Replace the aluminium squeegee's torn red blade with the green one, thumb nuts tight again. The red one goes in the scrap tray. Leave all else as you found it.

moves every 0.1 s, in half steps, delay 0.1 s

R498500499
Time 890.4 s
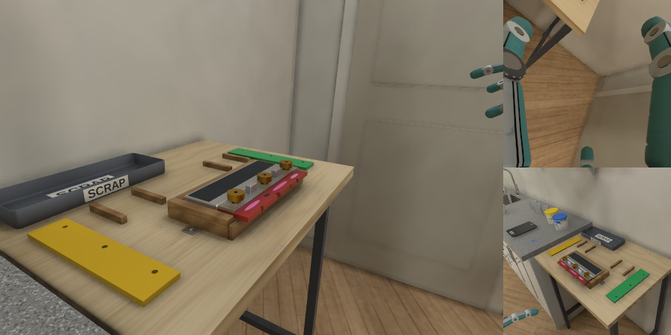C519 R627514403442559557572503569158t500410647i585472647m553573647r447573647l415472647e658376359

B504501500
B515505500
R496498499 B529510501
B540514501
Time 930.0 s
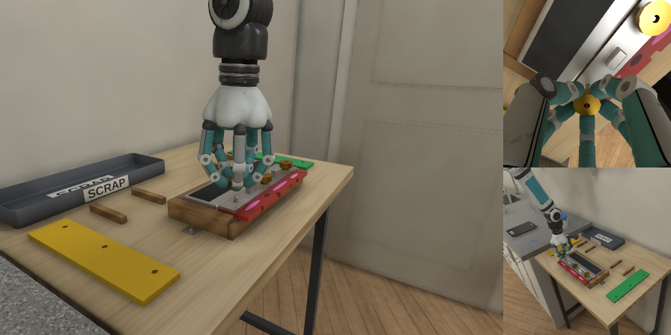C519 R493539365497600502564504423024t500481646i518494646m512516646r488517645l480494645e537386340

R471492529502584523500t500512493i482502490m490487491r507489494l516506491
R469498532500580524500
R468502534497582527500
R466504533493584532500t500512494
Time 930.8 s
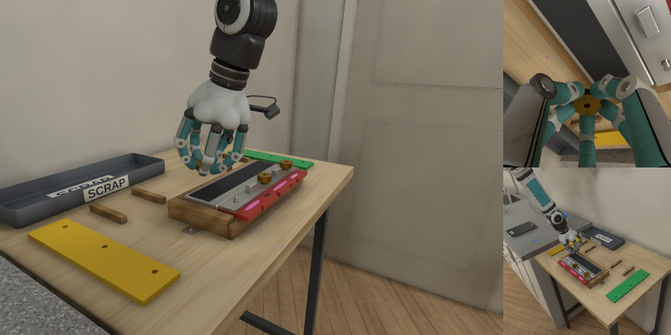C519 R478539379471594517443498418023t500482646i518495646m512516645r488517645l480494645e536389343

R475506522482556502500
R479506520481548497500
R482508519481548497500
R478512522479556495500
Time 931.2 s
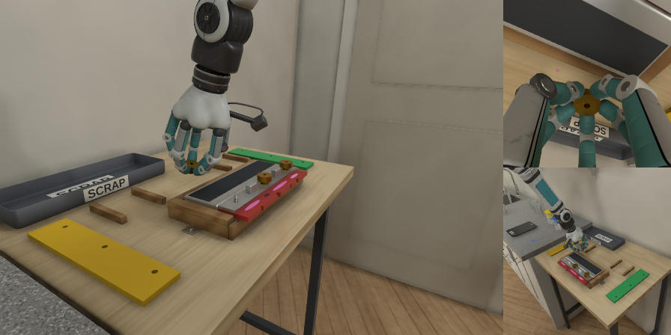C519 R471541384475596516412485454023t500482646i518495646m512516645r488517645l480494645e533395346

R469514528477570492500
R467518531476580489500
R466520533479586488500
R467522531480588487500
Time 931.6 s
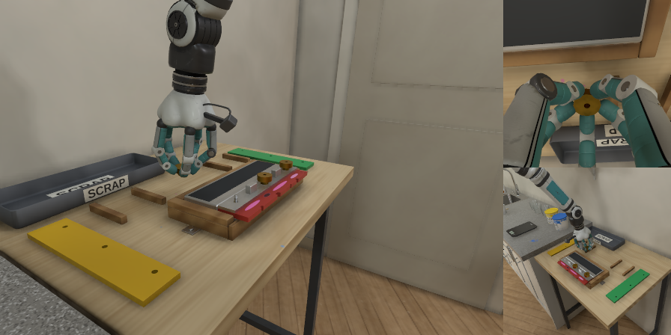C519 R464545391490599507402489514023t500482646i518495646m512516645r488517645l480494645e527408350

R473530525486570488500i482501490r506489494l516507490
R480540518491546492500
R490538508496524495500
R498532503500510500500t500510494i485502492m491489493r505491495l514506492
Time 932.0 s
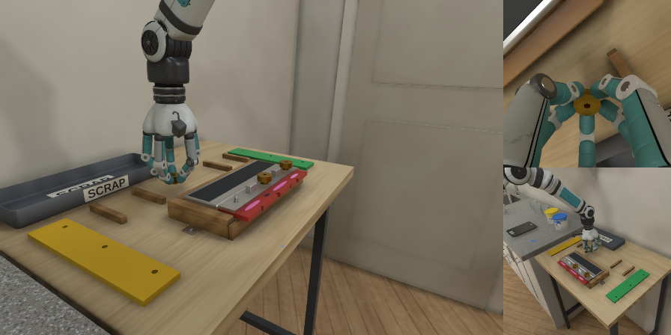C519 R459552395499600500417499555023t500482646i518495646m512516645r488517645l480494645e523421353

R501518498t500504498i493500497m496495497r502496498l506503497
Rt500499500i500499500m501500500r500501500l499500500
hold
Ri501500500m500501500r500501500
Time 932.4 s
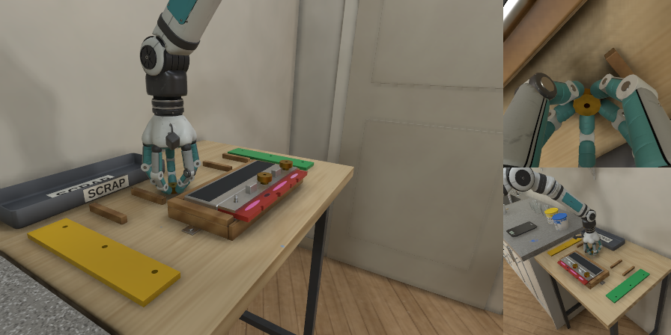C519 R459556396500600500419500559026t500480646i519494646m513517646r487517646l479493646e523426354

Rt500499500m500501500r499501500l499500500
Rt500498500i502499500m501502500r498502500l498499500
Rt500492500i507497500m504505500r496505500l494498500
Ri507497500m504506500r496505500l493498500
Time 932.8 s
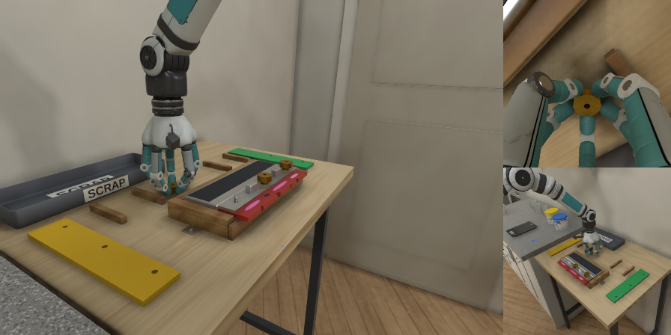C519 R459557396500600500419500559029t500478646i521494646m513518646r486519646l477493645e522426354

Rm503504500r497504501l495498501
Rr499501501l498499501
Rm500501501r500500501l500500501
hold
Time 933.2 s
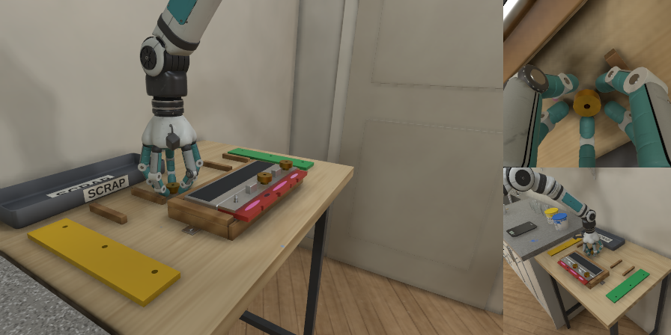C519 R459557396500600500419500559041t500472646i527491646m517524647r483523647l472491647e522426354

hold
R502480501500504500500
R503462499501514503500
R506448499505546511500
R509442497509578516500t500501501i499500501m499499500r501499500l502500500
